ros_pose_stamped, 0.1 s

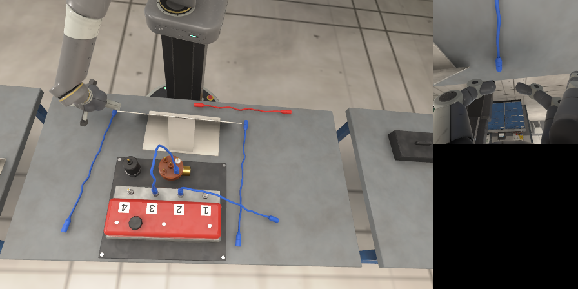R 424 -216 97, -43 -3 -90, -2 -100 4, 37, tips 0 -31 158, 30 125 157, 0 29 160, -30 125 157. Base. Camera 955 244 1055, -43 2 -90, -18 98 11
pose: {position: {x: 0.4236, y: -0.2162, z: 0.0973}, orientation: {x: 0.976, y: -0.014, z: -0.218, w: 0.018}}
gripper: {position: 0.0371}
thumb: {thumb_x: 0.0000, thumb_y: -0.0311, thumb_z: 0.1579}
index: {index_x: 0.0303, index_y: 0.1245, index_z: 0.1571}
middle: {middle_x: 0.0000, middle_y: 0.0293, middle_z: 0.1598}
ring: {ring_x: -0.0303, ring_y: 0.1249, ring_z: 0.1567}
base: {forward: 0.0000, left: 0.0000, turn_left: 0.000}

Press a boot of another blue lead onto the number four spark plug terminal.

pose: {position: {x: 0.4188, y: -0.2131, z: 0.0624}, orientation: {x: 0.971, y: -0.012, z: -0.237, w: 0.031}}
gripper: {position: 0.0374}
index: {index_x: 0.0303, index_y: 0.1249, index_z: 0.1572}
middle: {middle_x: 0.0000, middle_y: 0.0292, middle_z: 0.1597}
